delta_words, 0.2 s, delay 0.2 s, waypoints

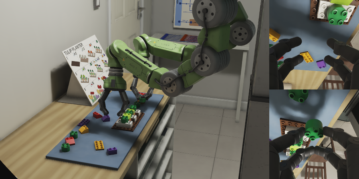R 46 638 1653, 1 90 -44, 100 0 2, 24, tips 19 -20 146, 18 21 147, -18 5 141, -18 -5 141. L -79 626 1442, -6 94 -34, 99 0 -17, 42, tips 18 29 146, 18 -29 146, -18 -28 146, -18 28 146. Base. Camera 724, 0 34 94, 100 -1 0

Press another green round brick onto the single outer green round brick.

R left 16 up 13 near 25 ccw 20 close 15t500531484i500456474m500475483r500525484 L left 69 down 7 near 76 tipaway 8 ccw 8 tipright 1 open 1t500500500i500501500m500498500r500501500 B500499500
